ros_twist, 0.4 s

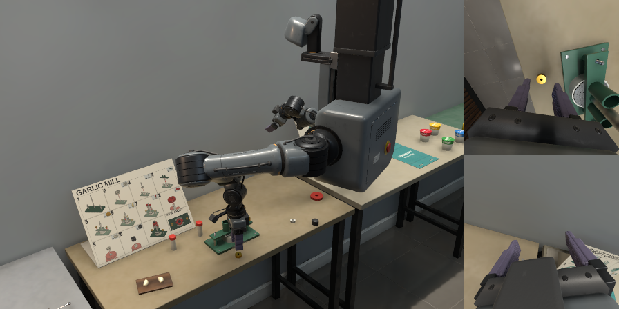R 514 -337 1140, 71 -40 -58, -3 -84 54, 94. L 329 230 887, 0 0 -100, 76 -65 0, 45. Base. Camera -520 1369 1919, 54 -72 -43, -81 -58 -4

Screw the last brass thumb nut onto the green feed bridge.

right_twist: {linear: {x: 0.000, y: 0.000, z: 0.000}, angular: {x: 0.00, y: 0.00, z: 0.00}}
right_gripper: {position: 0.094}
left_twist: {linear: {x: 0.000, y: 0.000, z: -0.012}, angular: {x: 0.00, y: 0.02, z: 0.06}}
left_gripper: {position: 0.045}
cmd_vel: {linear: {x: 0.000, y: 0.000}, angular: {z: 0.000}}
